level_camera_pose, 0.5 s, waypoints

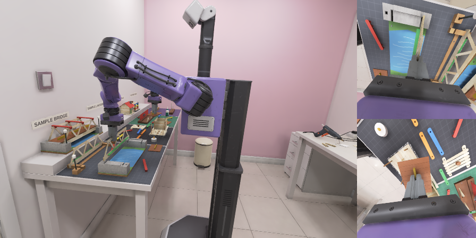R -170 284 1273, 0 100 0, -88 0 47, 3. L -306 317 790, 0 100 0, -100 0 9, 3. Base. Camera 449, 1 25 97, 100 -5 0
R458571568500600500412500547003 L423579448500600500400500509003 B500500500

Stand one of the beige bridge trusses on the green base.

R458571568500600500412500547000 L424581448500600500400500509000
